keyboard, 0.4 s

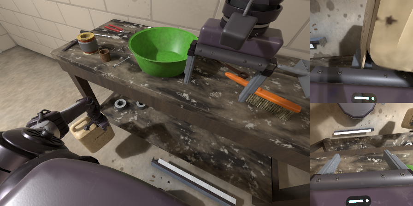R 131 203 216, 0 100 0, -89 0 46, 110. L -351 837 456, 0 100 0, -79 0 62, 3. Head 28 50. Camera 1294, 0 77 64, 100 0 0

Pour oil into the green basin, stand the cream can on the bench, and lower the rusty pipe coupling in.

R> r37 L> r36 x3
